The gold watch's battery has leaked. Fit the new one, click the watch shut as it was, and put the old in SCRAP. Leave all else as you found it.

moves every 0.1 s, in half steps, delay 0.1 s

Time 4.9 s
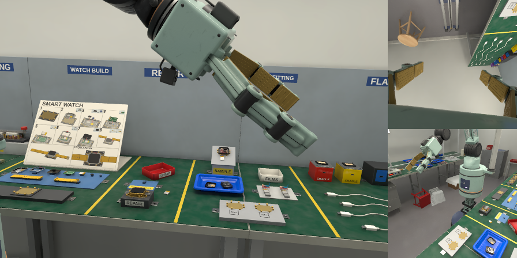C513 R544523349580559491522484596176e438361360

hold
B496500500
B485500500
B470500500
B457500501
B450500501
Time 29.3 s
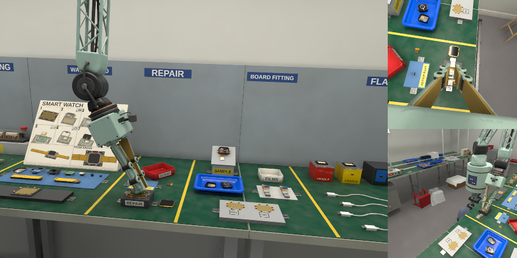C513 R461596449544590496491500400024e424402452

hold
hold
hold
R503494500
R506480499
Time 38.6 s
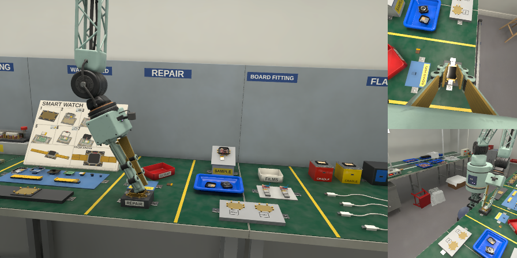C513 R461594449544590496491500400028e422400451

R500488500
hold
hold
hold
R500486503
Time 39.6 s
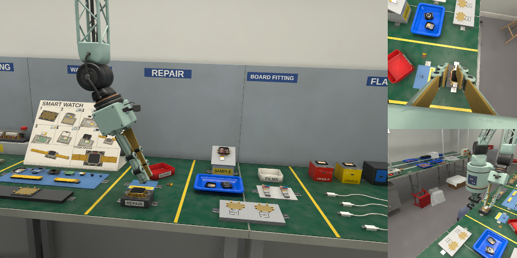C513 R466588457543590496491500400028e417396450

R548518580
R546524579
R544528575
R543534567
R534532552
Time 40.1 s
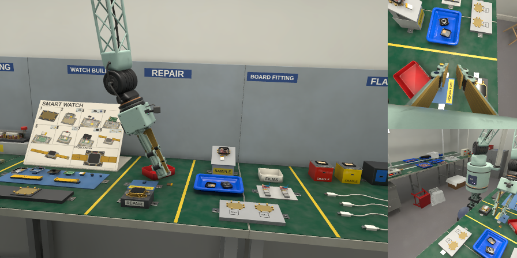C513 R478595479543590495490499400028e420406460

R521524535
R511514518
R507506508
hold
hold
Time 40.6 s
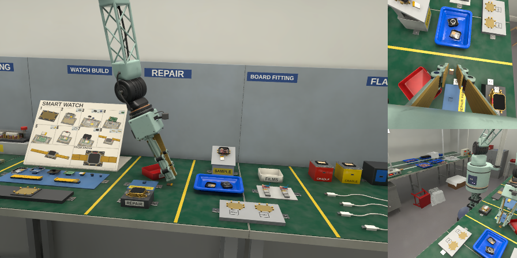C513 R482600485543590495491499400028e422411464

hold
hold
hold
R500512500500502500500
R503522500500504500500
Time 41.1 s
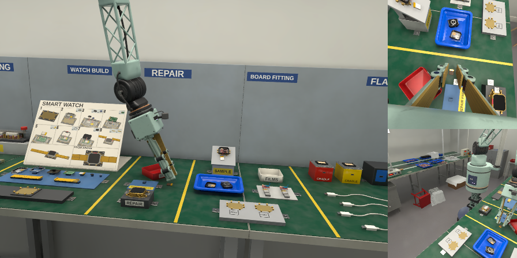C513 R482600485544590496491500400028e422411464

R502526501
R500520500
R500512500
hold
hold
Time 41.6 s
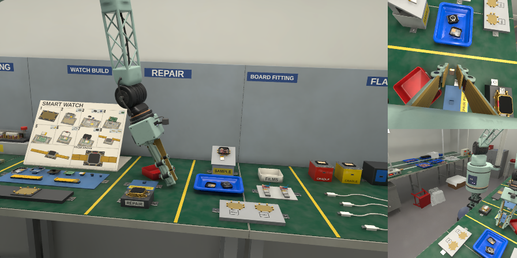C513 R483605485544590495489500401028e424415466

hold
hold
R500502500500502500484
hold
R500500500
hold
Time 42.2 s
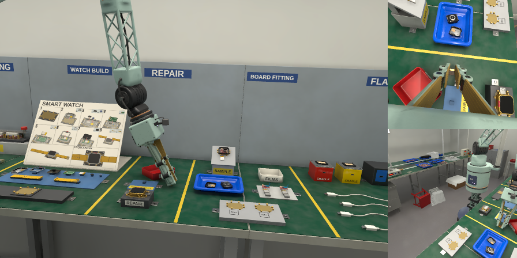C513 R483605485544590495488500401016e424416466

hold
hold
R500492500500500500494
R499480502
R494464508
R486452522500498500500
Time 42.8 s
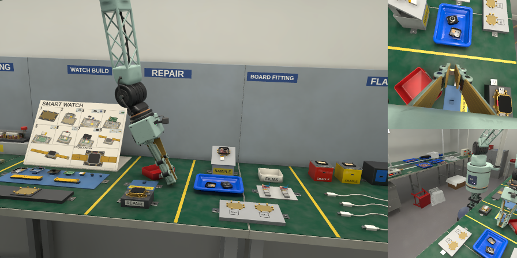C513 R482602486544590495489500401016e422412465

R476456542
R466468562
R461486573
R460496575500498500500
R465504564
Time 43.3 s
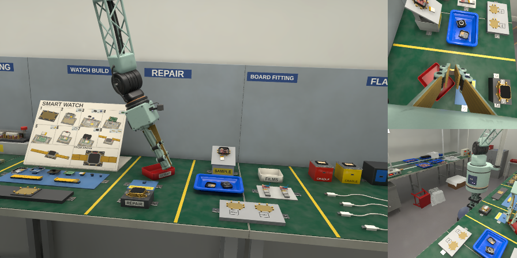C513 R474593500544590495489499401016e410408471

R477506548
R486506529
R494504515
hold
hold
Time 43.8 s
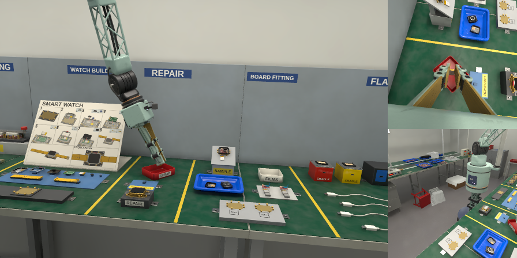C513 R469595510544590496490500400016e406410475

hold
R500518500
R499538502
R500546503
R500536500
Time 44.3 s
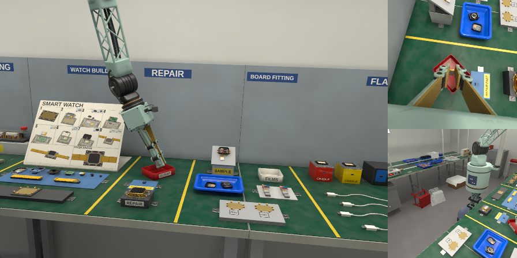C513 R469600510543590496490500400016e408415479

R500520500
R498508499
hold
hold
hold
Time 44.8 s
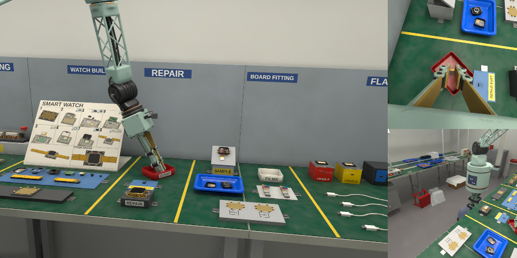C513 R469604510544590496490500400016e409417480

R500500500500500500510
R500500500500500500507
hold
hold
R500498500
R500486500
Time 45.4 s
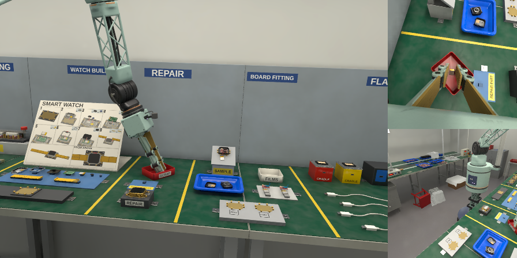C513 R469604510544590496490500400023e409417480

R500472500
R500452500
R500444500
R498462499
R500488500
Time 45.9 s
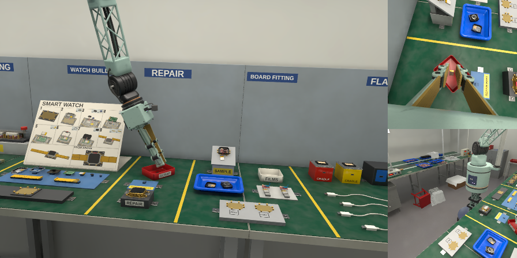C513 R469593510544590496491501400023e406409474

hold
hold
R490472490500500500540
R480444480500500500540
R475428474500500500540
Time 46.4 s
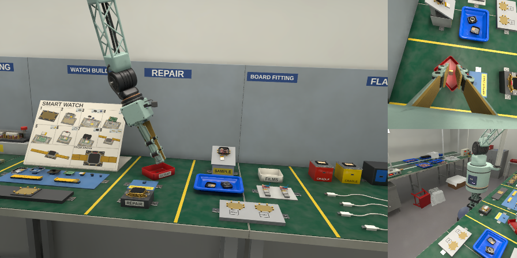C513 R468589509544590496491500400029e403403471

R477434478499500502540
R478436476497500500540
R478438476497500500527
R485464486
R496490495499502502500
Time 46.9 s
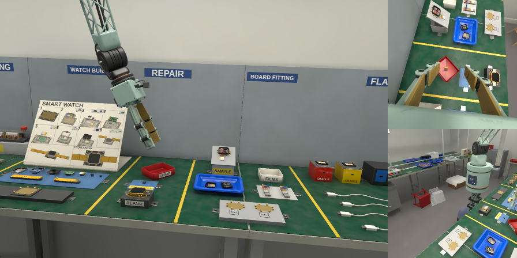C513 R461571502544590497492501400090e394389460

hold
hold
hold
hold
R500500500
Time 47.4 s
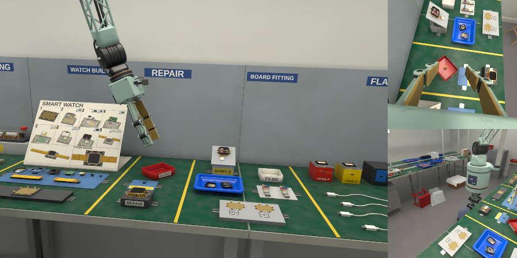C513 R461571502543590496491500400090e395390461

hold
hold
hold
hold
hold
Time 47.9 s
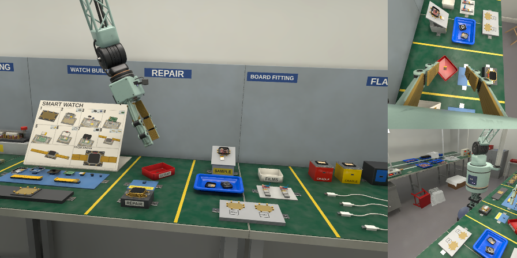C513 R461571502543590496491500400090e395390461

hold
hold
hold
hold
hold
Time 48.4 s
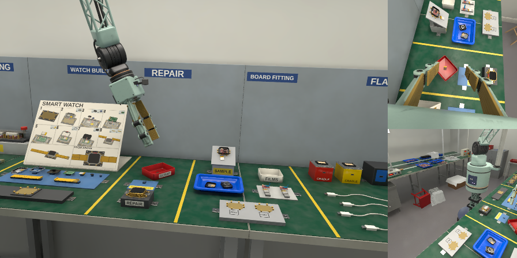C513 R461571502543590496491500400090e395390461

done
